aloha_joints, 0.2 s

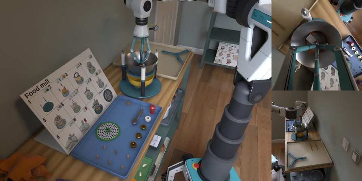R joints 78 76 -81 111 -94 89 141, 419 -340 174, 0 0 -100, 28 96 0, 7, tips 0 -11 199, 8 4 200, -8 4 200. Torso joints 458. Base. Camera 574 624 717, -11 -79 -61, -99 13 1
[1.368, 1.319, -1.409, 1.936, -1.634, 1.556, 2.468, 0.04, 0.000, -0.011, 0.199, 0.008, 0.004, 0.200, -0.008, 0.004, 0.200, 0.458, 0.000, 0.000, 0.000]

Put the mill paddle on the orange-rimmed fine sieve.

[1.366, 1.319, -1.410, 1.936, -1.636, 1.553, 2.468, 0.06, 0.000, -0.012, 0.199, 0.009, 0.005, 0.200, -0.009, 0.005, 0.200, 0.458, 0.000, 0.000, 0.000]
